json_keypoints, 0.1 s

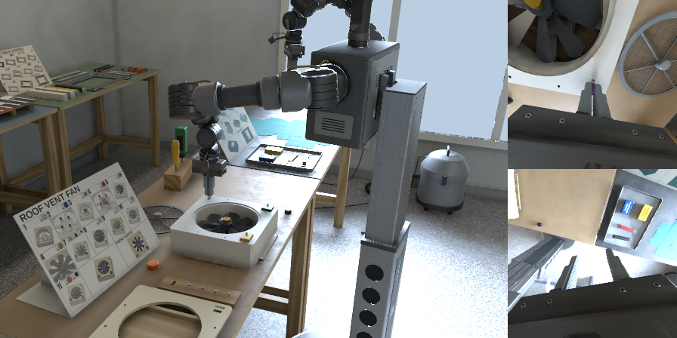R 401 -324 456, 0 0 -100, 61 -79 0, 48. L 476 175 115, 0 0 -100, 99 15 0, 5. Base. Camera -411 1584 878, 42 -83 -38, -89 -46 3
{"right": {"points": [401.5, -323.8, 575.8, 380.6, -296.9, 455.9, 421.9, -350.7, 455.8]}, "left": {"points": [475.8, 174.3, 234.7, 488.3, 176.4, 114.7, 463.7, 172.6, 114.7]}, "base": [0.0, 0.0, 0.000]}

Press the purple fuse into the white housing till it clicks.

{"right": {"points": [401.3, -323.6, 575.9, 380.4, -296.7, 455.9, 421.8, -350.6, 455.9]}, "left": {"points": [475.9, 174.2, 229.6, 486.2, 176.0, 109.6, 466.1, 172.9, 109.5]}}
